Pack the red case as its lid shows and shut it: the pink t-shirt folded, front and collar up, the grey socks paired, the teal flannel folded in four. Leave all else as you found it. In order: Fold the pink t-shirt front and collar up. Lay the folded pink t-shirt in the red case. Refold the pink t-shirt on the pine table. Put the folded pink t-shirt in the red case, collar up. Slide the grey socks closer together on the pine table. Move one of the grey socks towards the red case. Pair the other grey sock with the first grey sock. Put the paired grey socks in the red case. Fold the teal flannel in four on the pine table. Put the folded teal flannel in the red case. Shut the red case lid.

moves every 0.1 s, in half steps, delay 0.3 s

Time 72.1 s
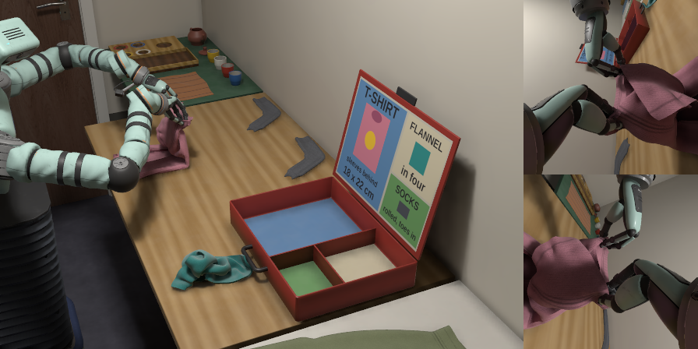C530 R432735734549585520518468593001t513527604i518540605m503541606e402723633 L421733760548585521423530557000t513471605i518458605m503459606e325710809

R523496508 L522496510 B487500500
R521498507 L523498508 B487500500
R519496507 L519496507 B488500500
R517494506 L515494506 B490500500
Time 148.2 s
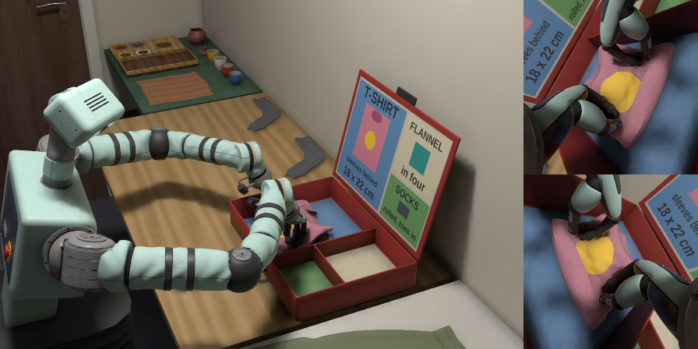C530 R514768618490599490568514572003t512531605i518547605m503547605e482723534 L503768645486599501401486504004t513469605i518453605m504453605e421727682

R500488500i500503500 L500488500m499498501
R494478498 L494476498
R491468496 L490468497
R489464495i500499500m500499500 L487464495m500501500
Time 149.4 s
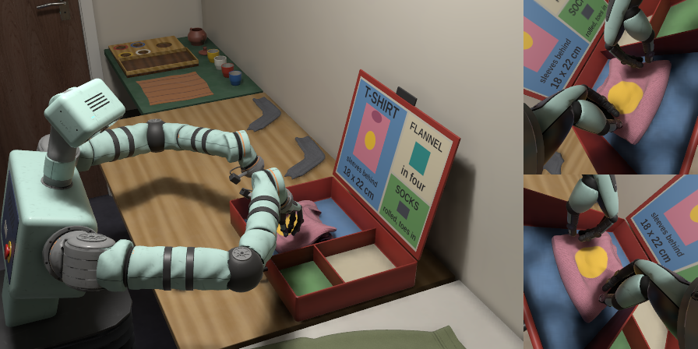C530 R510757616497600497570504572005t513531605i518548605m503548605e483718527 L498757643495600500400495502004t513469605i518452605m504452605e417723687

R493494496 L494494498
R497496497 L496496499
hold
hold
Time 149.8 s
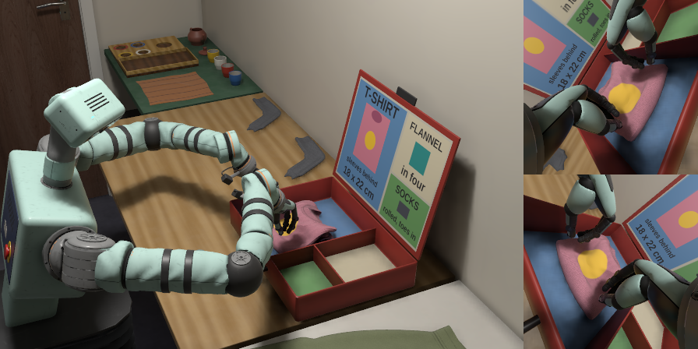C530 R508756615500600500570500571005t513531605i518548605m503548605e483718524 L496756642500600500400500501004t513469605i518452605m504452605e415723689

R498498499502500499500t500497500i500503500m500502500 L498498499501500498500t500502500i500497500m500497500
R496498499t500492500i500509500m500508500 L496498499t500508500i500492500m500492500
R496500499503500497500t500487500i500514500m500513500 L496500499499500496500t500513500i500487500m500486500
R496502499503500497500t500484500i500516500m500516500 L496502499500500494500t500516500i500484500m500484500
R494504498505500497500 L494504498500500494500
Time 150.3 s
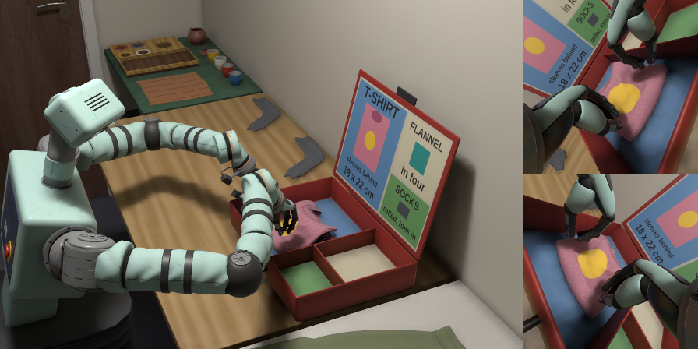C530 R508756615501600501570499571007t513529605i518549605m503549605e483718524 L496756642501600500400501501007t513470605i518451605m504451605e415724689

R495504497505500495500 L494504498500500494500
R495504497503500495500 L494504498500500494500
R494506498503500495500 L494504498500500494500
R496508499505500497500 L496506499500500494500
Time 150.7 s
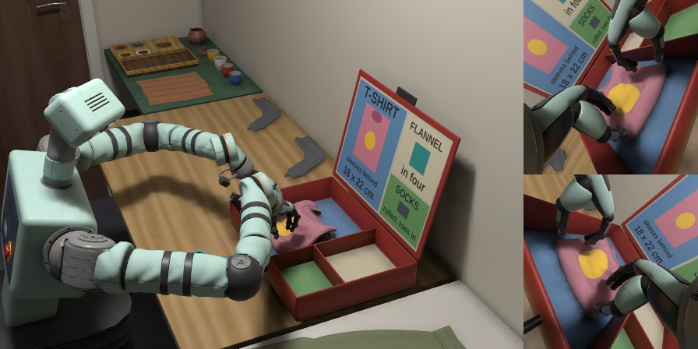C530 R507757615503600504570495571040t513514605i518566605m503566605e482720522 L496757642505600500400505501039t512486605i518434605m504434605e413726691

R498508499505500497500 L497508497502500494500
R498508499 L497510497
R497512497 L498512499
R496516499 L498516499
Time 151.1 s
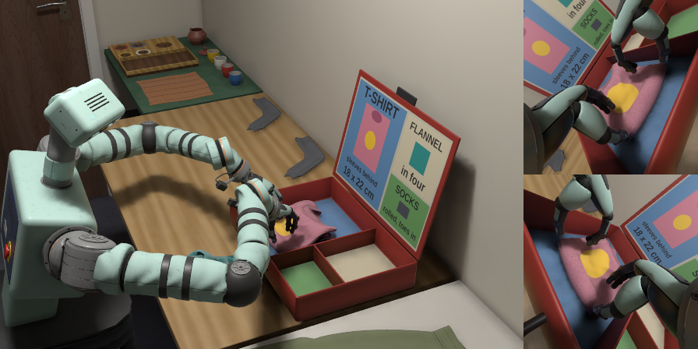C530 R507759615506600507570491571042t513512605i518567605m503567605e482722521 L495759642510600500400510501042t512488605i518433605m504433605e412728691

R498518499 L498518499
R498520499 L498520499
R498522499 L498522499
R498520499 L498520499
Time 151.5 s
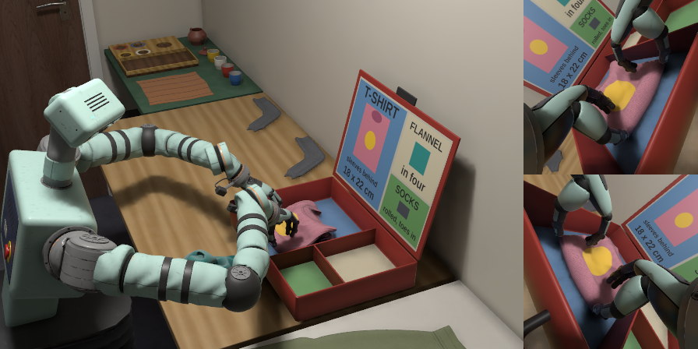C530 R507763615507599508570490571042t513512605i518567605m503567605e482725520 L495763642510599500401510501042t512488605i518433605m504433605e411730691

R498516499 L498516499
R498510499 L496512499
R498506499 L498506499
hold
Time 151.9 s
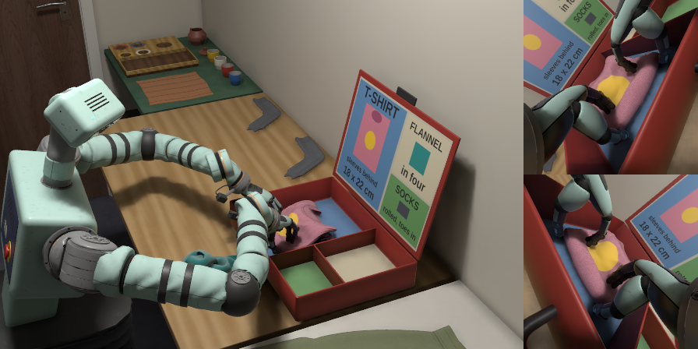C530 R507768615507599508570490571042t513512605i518567605m503567605e481728520 L495768642510599500401510501042t512488605i518433605m504433605e411733691

hold
R500500500t500504500i500497500m500498501 L500498500t500496500i500503500m500503500
R501500502t500506500i500495500m500496500 L502498499t500494500i500505500m500505500
R501498502i500495500m500495500 L504498499i500505500
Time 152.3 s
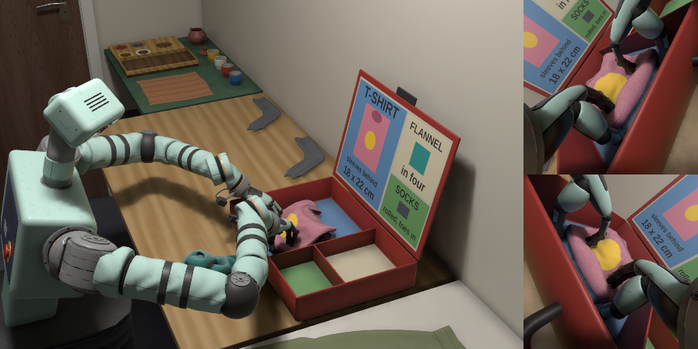C530 R507769615507599508570489571042t513512605i518567605m503567605e481728520 L495769642510599500401510501042t512488605i518433605m504433605e411734690

R501498502t500505500i500495500m500495500 L504498501t500495500i500505500m500505500
R501500502t500504500i500495500m500495500 L502498501t500496500i500505500m500505500
R501500502t500504500i500495500m500496500 L502498499t500496500i500505500m500505500
R501500502t500504500i500494500m500495500 L504498499t500496500i500506500m500505500
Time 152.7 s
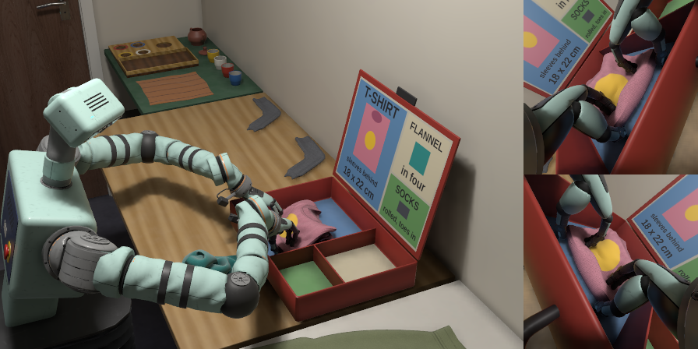C530 R507769616507599508570489571032t513518605i518562605m503563605e481728521 L496769642510599500401510501031t512482605i518438605m504438605e411734690

R501500502t500505500i500494500 Lt500495500i500506500m500505500
R501500502t500505500i500493500m500496501 L502498501t500495500i500506500m500505500
R501500502t499505499i500493499m500495500 L504498499t500495500i500507500m500505500
R501500502t499506499i500492499m500495500 L504498499t500495500i500507500m500505500
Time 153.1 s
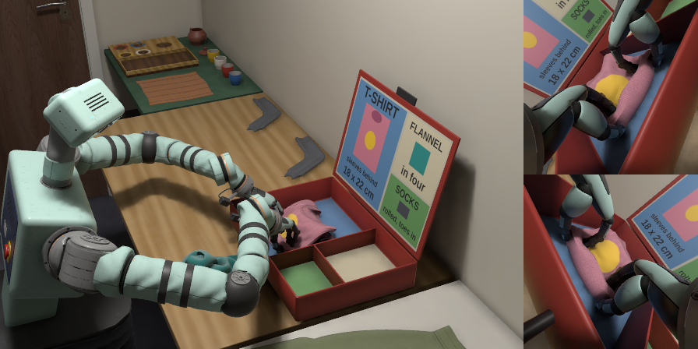C530 R508769616507599508570489571024t513522605i518558606m503558605e481729522 L497769642511599500401510501021t513477605i518444606m504443605e412734689

R501502502i500493500m500495500 L504500499t500494500i500507500m500506500
R503502503t500504500i500494500m500495500 Lt500494499i500508499m500506499
R501500502t500504500i500492499m500495500 L502500501t500493500i500509499m500506500
R499502502t500504500i500492499m500495500 Lt499493499i500509498m500506499
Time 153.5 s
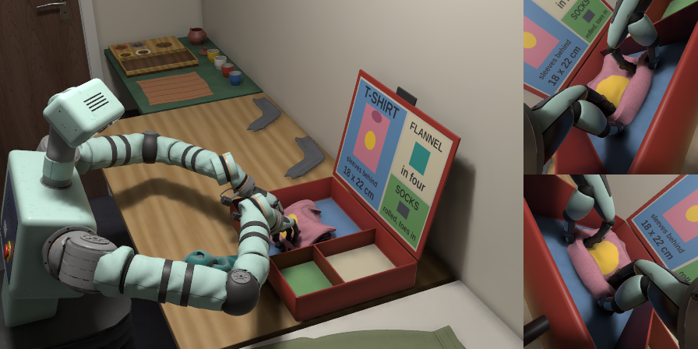C530 R509769617507599508570489571014t513526604i518552606m503554605e481728523 L499769642510599500401510501011t513473605i518450606m504448606e413734689

Rt500506500i500492499m500494500 Lt499498499i499504499m500506500
Rt500503500i499496499m500494500 Lm500506499
Rt501510497i499492497m500496498
Rt502527489i498481492m501491495 Lt501480494i499513495m500505497
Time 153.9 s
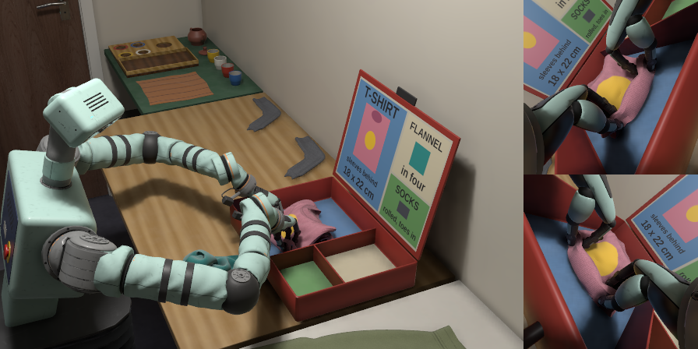C530 R509769618507599508570489571009t513527605i519546607m503550606e481728524 L499769642511599500401511501006t513472606i519454607m504453606e413734688

Rt505539479i497474486m501487493 Lt503466485i498522489m500509494
Rt506542475i497473483m501486493 L498500499t506458475i497528483m500513491
Rm501488494 Lm501513492
Li497528484
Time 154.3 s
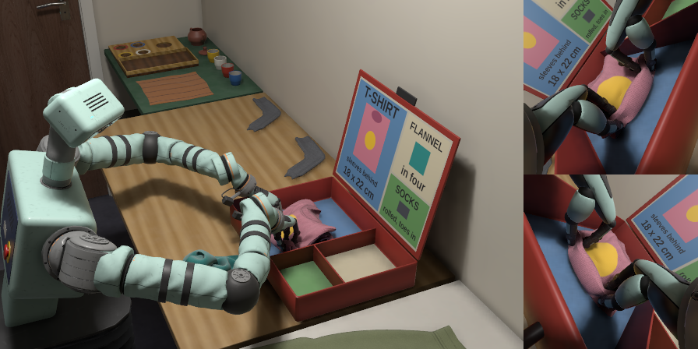C530 R509769618507599508570489571003t513528605i517542605m503545604e481728524 L499769642511599500401511501003t513470605i518455606m503455606e413734688

hold
hold
R498502499i496472483 Li497529483
R498500499
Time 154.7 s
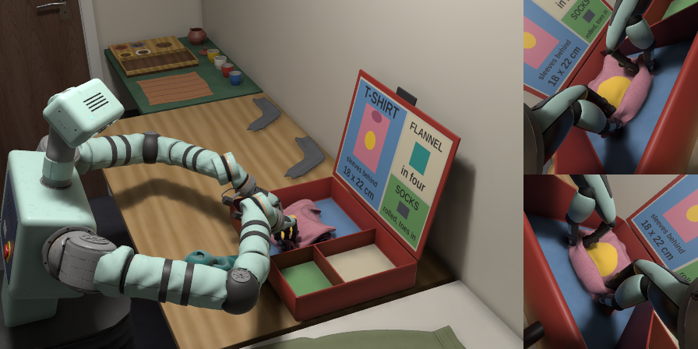C530 R509769618507599508570489571003t513529605i518543606m505545604e481728524 L499769642510599500401510501002t513470605i518455606m501455605e413734688

R500494500501500498500 L499494502
R500488500 L499486502501500498500
R500476500501500496500t505540476 L501474502501500496500
R502464501502500494500 L501464502502500494500
R502456501e504476501 L502456501502500494500
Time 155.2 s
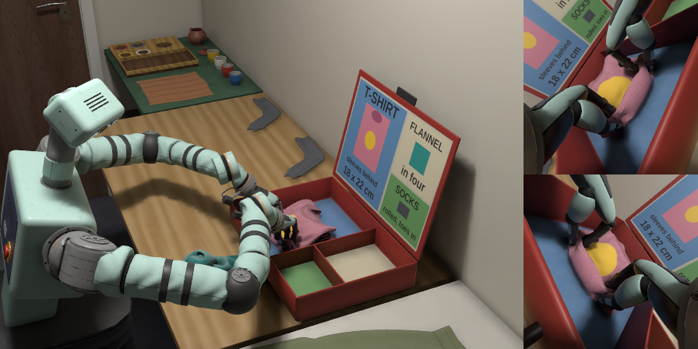C530 R510768618508599508570489571003t514529605i518543606m506545605e481728523 L499768642511599500401511501002t513470605i518455606m501455605e413733689

R504452501503500497500e506472502 L502452501502500494500
R506450502503498495500 L503450503
R506452502502498494500 L505450503503500497500
R506452502502500494500 L505454503503500495500
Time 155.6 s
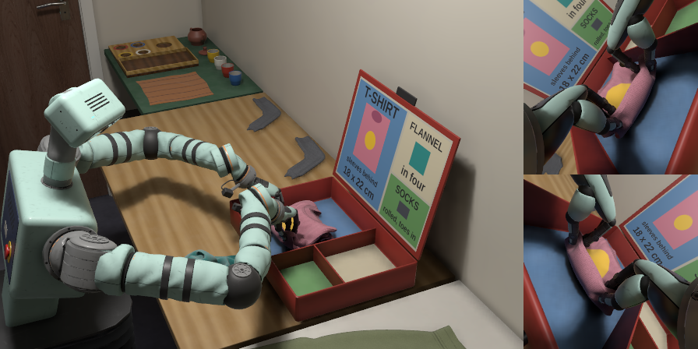C530 R511759618511599510570485570003t514529605i518543606m506545605e482723523 L500759643515599502401515501002t513470605i518455606m501455605e414730690

R506456502502500494500 L505458503502500494500
R509458504504500493500 L509458504503500490500
R513460505504500491500 L513458505505500489500
R517458506505500489500 L516458508505500489500
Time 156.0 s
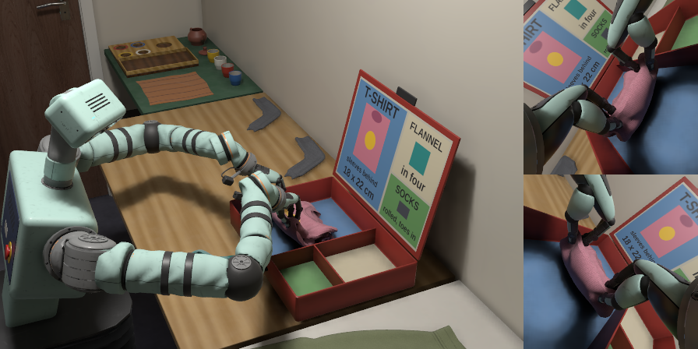C530 R513750619515598511568481571003t514529605i518543606m506546605e483718523 L502750644518598503402518502002t513469605i518455606m501455605e415725690

R521458507505500487500 L520456509505500487500e507482496
R523458508505500487500 L522456510505500487500
R524456510505500487500 L524458510505500487500
R524458510505500487500 L522460510505500487500
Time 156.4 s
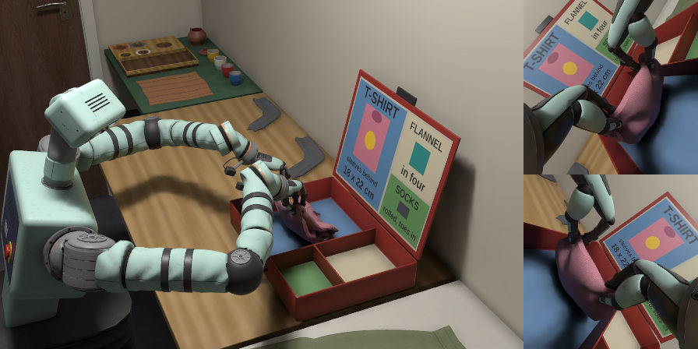C530 R517741620523596515567473570002t514530605i518544606m506546605e483716524 L507741646527596507404527503002t513469605i518454606m501455605e416721689

R523464508505500489500 L522462510505498489500
R521468507505500489500 L520468509505500489500
R517472506505500489500 L515474506503500488500
R509480504503502490500 L509480504503500490500
